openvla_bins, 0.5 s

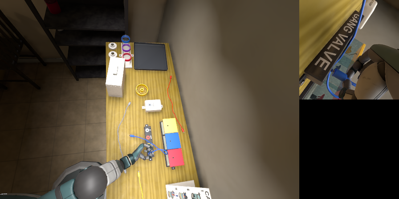R 22 334 902, 92 27 28, 15 -91 38, 0, tips 17 34 107, 19 50 108, 7 45 62. Base. Camera 1818, 14 -39 -91

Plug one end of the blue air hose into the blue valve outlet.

127 129 129 125 126 128 0 129 134 124 129 123 123 128 128 128 128 128 128
